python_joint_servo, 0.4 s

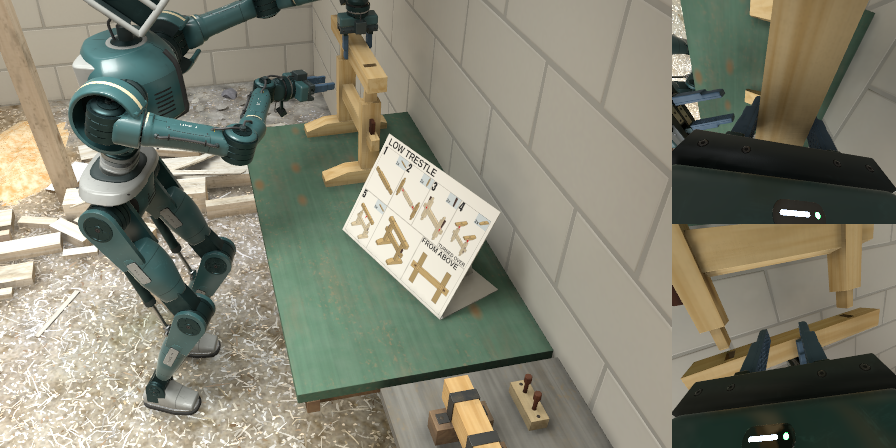R joints 73 -11 -92 83 -7 -54 84, 489 287 285, 75 65 -15, -65 76 0, 41. L joints 103 42 -85 56 90 -107 -55, 571 370 346, 0 1 -100, 94 35 0, 56. Torso joints 400. Base. Camera 773 -1573 1220, -11 78 -61, 99 13 0
right.servo_j([1.266, -0.196, -1.600, 1.444, -0.119, -0.939, 1.471])
right.gripper.move(0.041)
left.servo_j([1.792, 0.734, -1.489, 0.984, 1.572, -1.859, -0.961])
left.gripper.move(0.056)
torso.move(0.400)
base.move(0.000, 0.000, 0.000)

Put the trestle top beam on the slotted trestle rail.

right.servo_j([1.265, -0.197, -1.600, 1.442, -0.120, -0.939, 1.472])
left.servo_j([1.779, 0.735, -1.488, 0.985, 1.567, -1.848, -0.962])
left.gripper.move(0.046)
